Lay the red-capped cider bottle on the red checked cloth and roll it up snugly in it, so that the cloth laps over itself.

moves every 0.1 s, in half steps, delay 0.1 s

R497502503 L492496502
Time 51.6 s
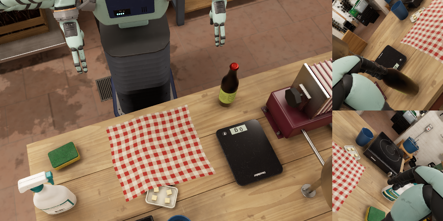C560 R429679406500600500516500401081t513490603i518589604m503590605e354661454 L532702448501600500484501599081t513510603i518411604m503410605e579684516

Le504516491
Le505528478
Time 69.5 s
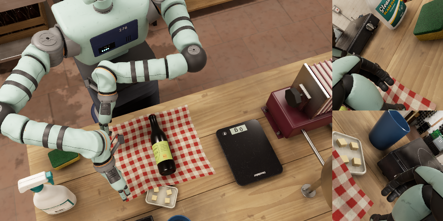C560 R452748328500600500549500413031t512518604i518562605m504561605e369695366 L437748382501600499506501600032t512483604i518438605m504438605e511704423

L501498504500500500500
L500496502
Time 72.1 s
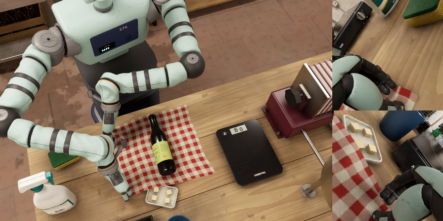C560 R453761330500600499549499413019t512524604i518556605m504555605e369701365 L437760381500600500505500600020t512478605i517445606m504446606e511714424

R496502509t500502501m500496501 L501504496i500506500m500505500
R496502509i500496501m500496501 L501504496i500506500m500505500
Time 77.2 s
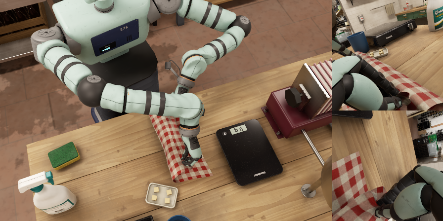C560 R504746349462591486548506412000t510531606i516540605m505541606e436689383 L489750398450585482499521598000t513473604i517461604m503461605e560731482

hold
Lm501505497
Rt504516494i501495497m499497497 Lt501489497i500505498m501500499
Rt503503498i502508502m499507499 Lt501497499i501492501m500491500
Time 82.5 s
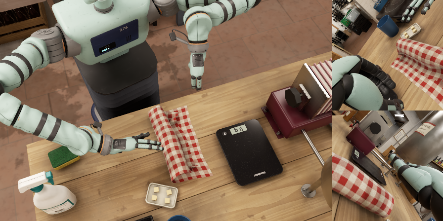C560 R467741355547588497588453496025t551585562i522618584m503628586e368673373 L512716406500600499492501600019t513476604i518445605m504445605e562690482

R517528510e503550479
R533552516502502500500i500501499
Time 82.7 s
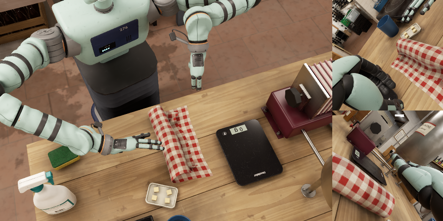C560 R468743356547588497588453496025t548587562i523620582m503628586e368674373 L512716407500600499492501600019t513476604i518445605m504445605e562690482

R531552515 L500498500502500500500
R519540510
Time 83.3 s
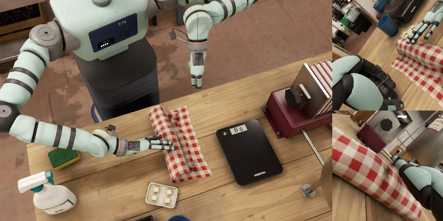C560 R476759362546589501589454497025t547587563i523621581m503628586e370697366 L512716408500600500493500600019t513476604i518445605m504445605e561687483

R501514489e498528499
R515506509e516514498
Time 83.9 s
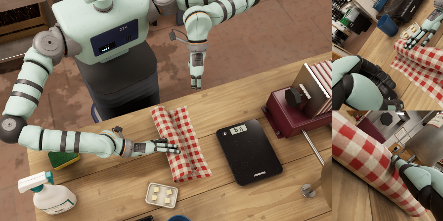C560 R482761361548588497588452495027t547587563i522623579m503630584e370713365 L512716407500600500492500600019t513476604i518445605m504445605e562689481

R568500526t499500500i500496504e565530494
R573498527t499500502m501500500e569528497
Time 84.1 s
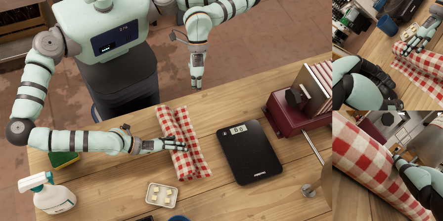C560 R489761363547588498588453495023t546588561i522620582m504628587e375716365 L512716406500600500492500600019t513476604i518445605m504445605e562689481

R573498527t501499502i500499500m500501499e572524500
R573502527t502498503i500502498e573522504
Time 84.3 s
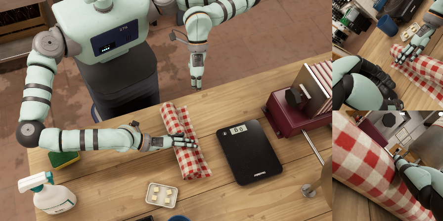C560 R497761366547588498588453495022t545589561i522618584m504628587e382719364 L512716407500600500492500600019t513476604i518445605m504445605e562689481

R571502528e574518506
R570504526e573516511
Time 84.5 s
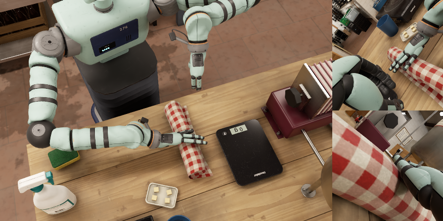C560 R505760369547588498588453494023t546588561i522620582m504629586e390721365 L512716407500600500492500600019t513476604i518445605m504445605e562689481

R566504525t502498502e569512511
R557506523e559512514
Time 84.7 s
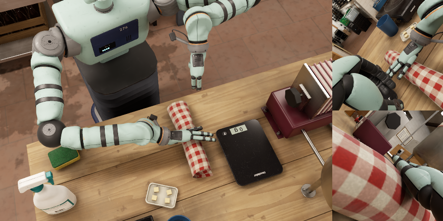C560 R513760371547588498588453494024t546587563i522620582m504629586e398722366 L512716407500600500492500600019t513476604i518445605m504445605e562689481

R546504519e549512514
R537506515e539512515
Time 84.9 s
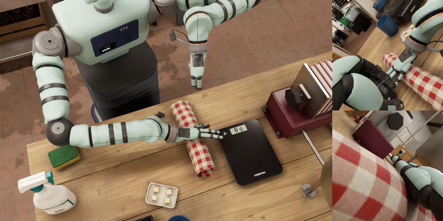C560 R519760373546589498588454494025t547587564i522620582m504629586e404722367 L512716407500600500492500600019t513476604i518445605m504445605e562690481

R523504511e528508512
R510504508t501500500e516508506
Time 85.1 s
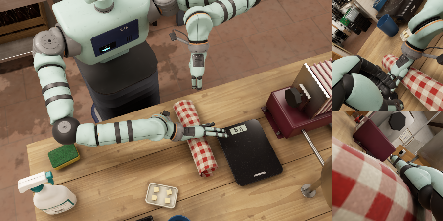C560 R523760375546589498588454494026t547586564i522620582m504629586e409723368 L513716407500600500492500600019t513476604i518445605m504445605e562689481

Re507508502
Rt501500499
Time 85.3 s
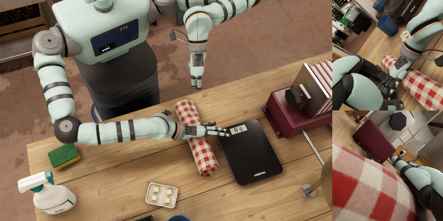C560 R524760375546589498588454494026t548586564i522620582m504629586e410723369 L512716407500600500493500600019t513476604i518445605m504445605e562689481

R500506502t502500499
Rt500500499
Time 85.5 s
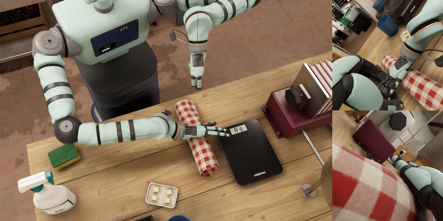C560 R524760375546589498588454494025t548586563i522620582m504629586e410723369 L512716407500600500492500600019t513476604i518445605m504445605e562689481

Rt500501499
R499504502t500500499
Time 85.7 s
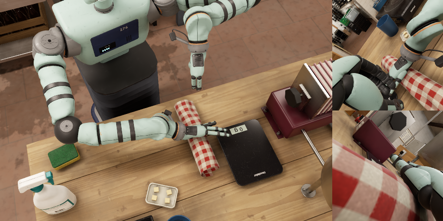C560 R524760375546589498589454495026t549586563i522620582m504629586e410723369 L512716407500600500492500600019t513476604i518445605m504445605e562689481

R499496502t498501500
R499488502t499501500
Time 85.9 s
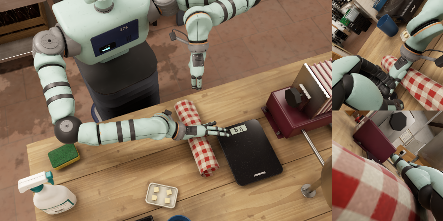C560 R524760375546589498589454494025t549586562i522620582m504629586e410723369 L512716407500600500492500600019t513476604i518445605m504445605e562689481

R496474501
R494464501
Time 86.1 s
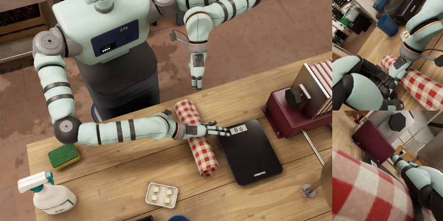C560 R524759375546589498588454495025t548587562i522620582m504629586e410722368 L513716406500600500492500600019t513476604i518445605m504445605e562689481

R490456502t499500500
R486448501
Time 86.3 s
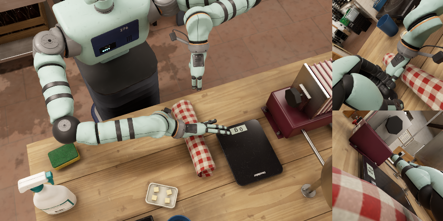C560 R523754375547588497588453495025t548587562i522620582m504629586e410720368 L513716407500600500493500600019t513476604i518445605m504445605e562689481

R473446501t499500500
R459446500
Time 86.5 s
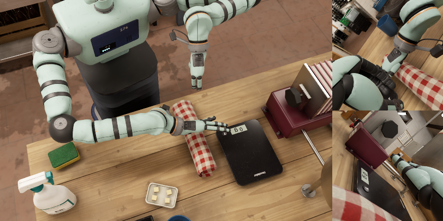C560 R522749375547588497588453495025t548587562i522620582m504629586e408716367 L513716407500600500492500600019t513476604i518445605m504445605e562689482

R442446500t498501500
R432446501
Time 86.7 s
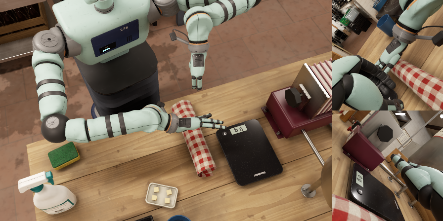C560 R517743374547588497588453495025t547587562i522620582m504629586e404712365 L513716407500600500493500600019t513476604i518445605m504445605e562689482

R424446503t500500501
R422444503t502499500
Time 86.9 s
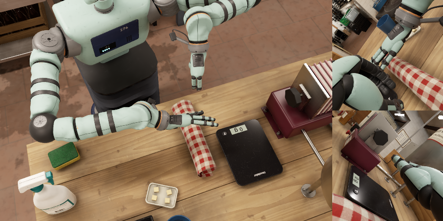C560 R509737374547588497588453495024t546588562i522620582m504629586e397708364 L512716407500600500493500600019t513476604i518445605m504445605e562689482

R426446502t501500500
R434452500
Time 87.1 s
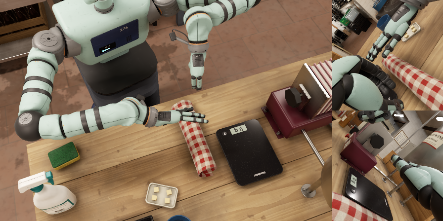C560 R500731374547588497588453495025t547587563i522620582m504629586e389703363 L512716407500600500493500600019t513476604i518445605m504445605e562689482

R445460502
R459470502
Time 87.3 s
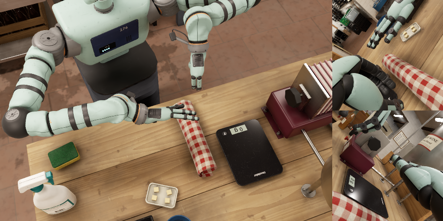C560 R494726374547588497588453495025t547587562i522620582m504629586e381699364 L512716407500600500493500600019t513476604i518445605m504445605e562689482

R480484501
R494494501
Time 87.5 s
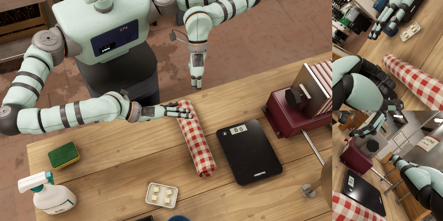C560 R490724374547588497588453495024t547587562i522620582m504629586e377696364 L512716407500600500493500600019t513476604i518445605m504445605e562689481

hold
hold
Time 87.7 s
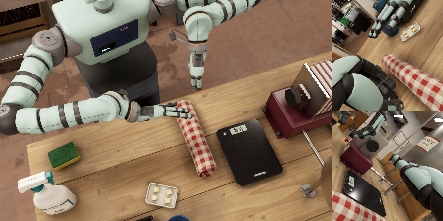C560 R490723374547588498588453495024t547587562i522620582m504629586e376696365 L512716406500600500492500600019t513476604i518445605m504445605e562689481

hold
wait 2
R496496501
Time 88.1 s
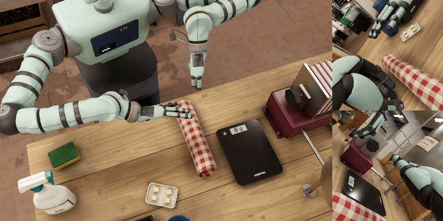C560 R490723374547588498588453495024t547587562i522620582m504629586e376696365 L512716407500600500493500600019t513476604i518445605m504445605e562689481

hold
hold
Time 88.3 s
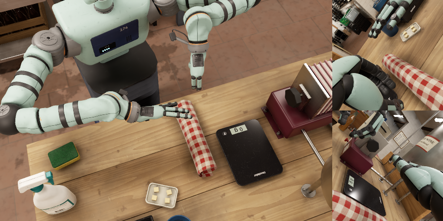C560 R489723374547588498588453495024t547587562i522620582m504629586e376696365 L512716407500600500493500600019t513476604i518445605m504445605e562689481

hold
hold
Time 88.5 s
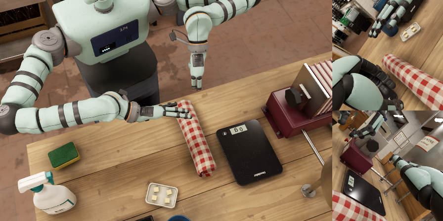C560 R489723374547588498588453495024t547587562i522620582m504629586e376696365 L512716407500600500492500600019t513476604i518445605m504445605e562689481

hold
hold
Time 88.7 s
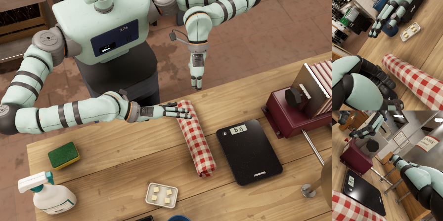C560 R489723374547588498588453495024t547587562i522620582m504629586e376696365 L512716407500600500492500600019t513476604i518445605m504445605e562689481

hold
hold
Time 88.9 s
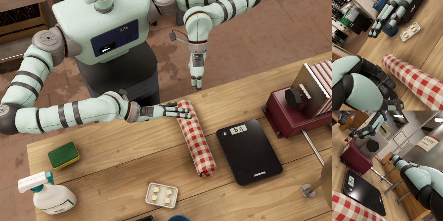C560 R489723374547588498588453495024t547587562i522620582m504629586e376696365 L512716407500600500492500600019t513476604i518445605m504445605e562689481

hold
hold
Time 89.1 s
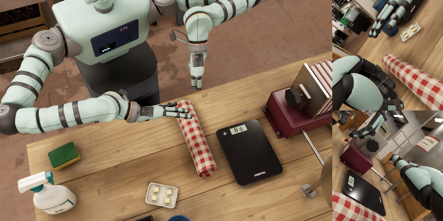C560 R489723374547588498588453495024t547587562i522620582m504629586e376696365 L512716407500600500492500600019t513476604i518445605m504445605e562689481

done
